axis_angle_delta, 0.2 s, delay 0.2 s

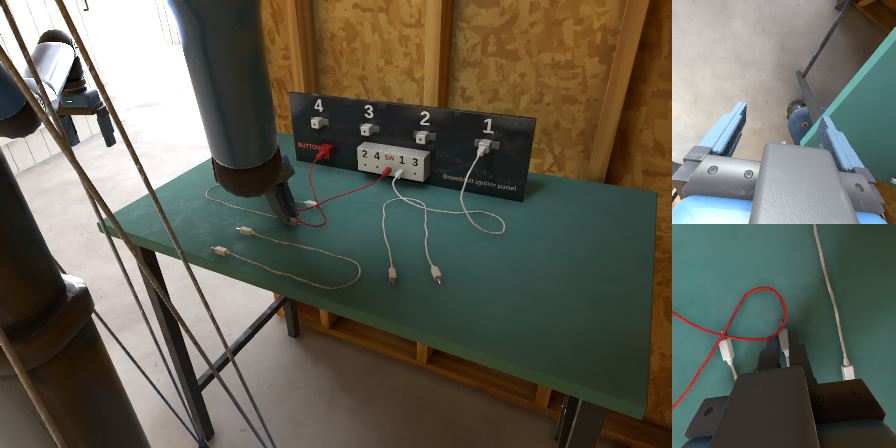R 433 -125 20, -13 -32 -94, -93 37 0, 17. L 557 407 131, 0 0 -100, 0 -100 0, 94. Base. Camera -411 -448 546, 82 21 -53, 21 -98 -7

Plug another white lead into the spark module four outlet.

right gripper: 0.1
left position: 0.0 0.0 0.0
base: 0.0 0.0 0.0
